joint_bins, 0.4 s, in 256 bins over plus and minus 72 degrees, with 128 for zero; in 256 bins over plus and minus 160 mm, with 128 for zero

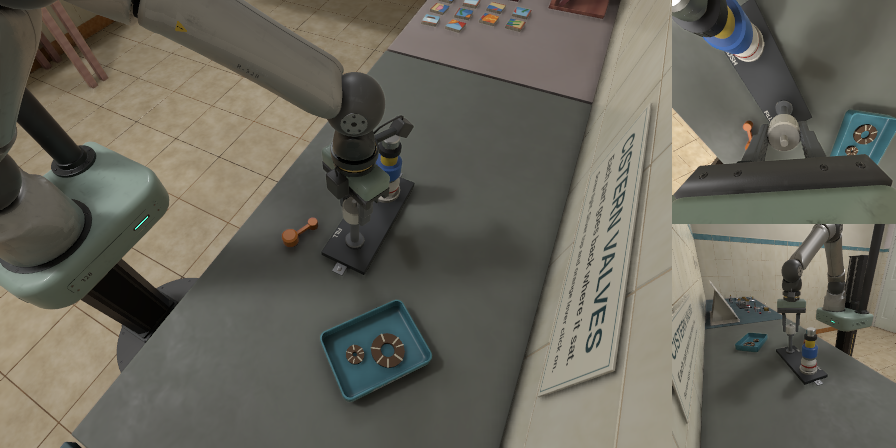R joints -37 39 -8 87 6 54 -40, 537 300 126, 0 0 -100, 92 -39 0, 41. Torso joints 526. Camera 712 -33 646, -30 46 -83, 87 49 -4

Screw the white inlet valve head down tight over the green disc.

116 130 109 128 143 130 199 73 128
